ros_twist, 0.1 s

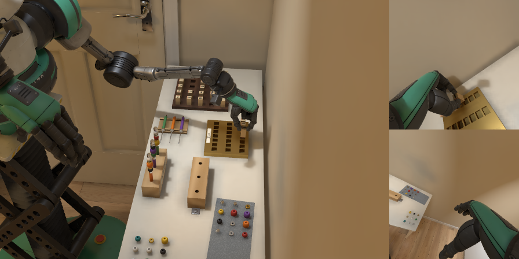R 368 -308 479, -1 0 -100, 100 0 -1, 96, tips 15 -12 123, 21 106 124, 4 106 125, -13 107 122, -28 104 102. L 598 289 81, 0 0 -100, -97 -22 0, 3, tips 15 -35 124, 15 -61 125, 7 -45 63, -11 -43 56, -22 -42 51. Base. Camera 795 -789 1036, -24 71 -66, 95 31 0

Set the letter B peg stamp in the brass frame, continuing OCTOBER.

right_twist: {linear: {x: 0.000, y: 0.000, z: 0.000}, angular: {x: 0.00, y: 0.00, z: 0.00}}
right_gripper: {position: 0.096}
right_thumb: {thumb_x: 0.000, thumb_y: 0.000, thumb_z: 0.000}
right_index: {index_x: 0.000, index_y: 0.000, index_z: 0.000}
right_middle: {middle_x: 0.000, middle_y: 0.000, middle_z: 0.000}
right_ring: {ring_x: 0.000, ring_y: 0.000, ring_z: 0.000}
right_little: {little_x: 0.000, little_y: 0.000, little_z: 0.000}
left_twist: {linear: {x: -0.001, y: 0.001, z: -0.057}, angular: {x: 0.00, y: 0.00, z: 0.00}}
left_gripper: {position: 0.000}
left_thumb: {thumb_x: 0.000, thumb_y: 0.000, thumb_z: 0.000}
left_index: {index_x: 0.000, index_y: 0.000, index_z: 0.000}
left_middle: {middle_x: 0.000, middle_y: 0.000, middle_z: 0.000}
left_ring: {ring_x: 0.000, ring_y: 0.000, ring_z: 0.000}
left_little: {little_x: 0.000, little_y: 0.000, little_z: 0.000}
cmd_vel: {linear: {x: 0.000, y: 0.000}, angular: {z: 0.00}}
